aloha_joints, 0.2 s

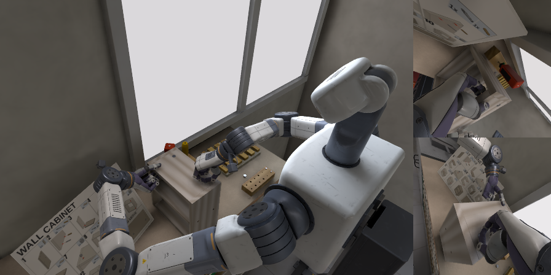R joints 60 21 -75 123 39 -85 51, 411 59 257, 0 0 -100, 76 66 0, 0, tips 17 40 106, 19 50 107, 6 44 64, -10 42 57, -22 42 51. L joints 48 45 -52 77 116 -70 102, 581 143 249, 1 -100 6, 0 6 100, 10, tips 15 -33 124, 24 -58 124, 6 -58 125, -10 -43 56, -22 -42 51. Torso joints 919. Base. Camera -71 545 1031, 54 -55 -64, -69 -73 4
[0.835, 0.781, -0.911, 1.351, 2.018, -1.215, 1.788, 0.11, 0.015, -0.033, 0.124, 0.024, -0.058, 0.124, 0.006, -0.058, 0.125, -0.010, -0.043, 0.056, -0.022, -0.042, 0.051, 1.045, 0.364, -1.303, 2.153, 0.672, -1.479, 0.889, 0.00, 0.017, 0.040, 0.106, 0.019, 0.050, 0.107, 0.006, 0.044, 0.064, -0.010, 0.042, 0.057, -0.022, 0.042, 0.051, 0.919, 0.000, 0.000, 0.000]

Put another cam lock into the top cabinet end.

[0.831, 0.776, -0.917, 1.336, 2.012, -1.217, 1.781, 0.00, 0.017, -0.071, 0.104, 0.023, -0.048, 0.120, 0.006, -0.048, 0.120, -0.011, -0.042, 0.056, -0.022, -0.042, 0.051, 1.080, 0.351, -1.267, 2.159, 0.724, -1.516, 0.887, 0.00, 0.019, 0.055, 0.096, 0.023, 0.037, 0.097, 0.006, 0.044, 0.064, -0.010, 0.043, 0.056, -0.021, 0.042, 0.051, 0.918, 0.000, 0.000, 0.000]
